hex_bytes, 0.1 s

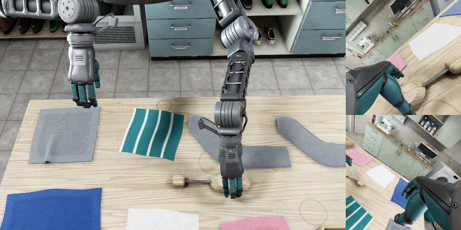R -227 632 543, 0 100 0, -3 0 -100, 53, tips 15 13 125, 21 80 125, 4 81 126, -12 81 122. L 150 879 402, 9 100 0, -2 0 100, 94, tips 15 9 124, 21 -98 127, 4 -102 125, -13 -103 121. Base. Camera 932, -2 80 59, 100 2 0

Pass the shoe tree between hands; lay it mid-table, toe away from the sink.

8008008008008008007438008008008008008008008008008008008007B383E700800800800041800800800800800800800800800800800800800800800
